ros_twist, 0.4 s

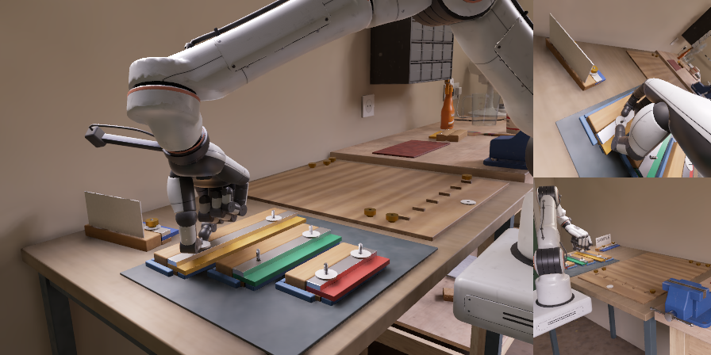R 521 428 33, 0 0 -100, 50 -87 0, 11, tips 25 44 155, 25 87 157, 9 64 88, -14 61 79, -31 60 72. Camera -38 858 317, 67 -71 -24, -73 -68 -4

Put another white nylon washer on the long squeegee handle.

twist: {linear: {x: 0.000, y: 0.000, z: -0.011}, angular: {x: 0.00, y: 0.00, z: 0.00}}
gripper: {position: 0.000}
thumb: {thumb_x: 0.000, thumb_y: 0.000, thumb_z: 0.000}
index: {index_x: 0.000, index_y: 0.000, index_z: 0.000}
middle: {middle_x: 0.000, middle_y: 0.000, middle_z: 0.000}
ring: {ring_x: 0.000, ring_y: 0.000, ring_z: 0.000}
little: {little_x: 0.000, little_y: 0.000, little_z: 0.000}
